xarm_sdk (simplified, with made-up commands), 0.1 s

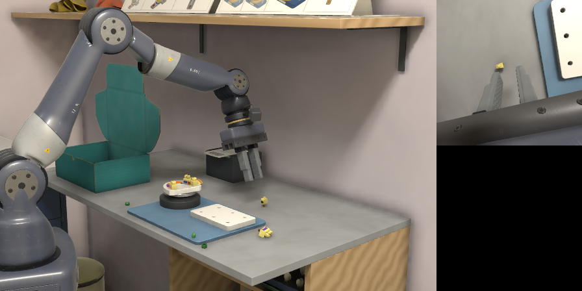R 602 30 81, 15 -30 -94, -90 -43 -1, 23. Camera 71 -1333 480, 30 93 -22, 95 -31 0
arm.set_servo_cartesian([602.4, 30.1, 80.6, -179.6, -19.7, -64.7])
arm.set_gripper_position(179)

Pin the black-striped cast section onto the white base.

arm.set_servo_cartesian([627.6, 16.4, 56.9, -180.1, -16.7, -67.0])
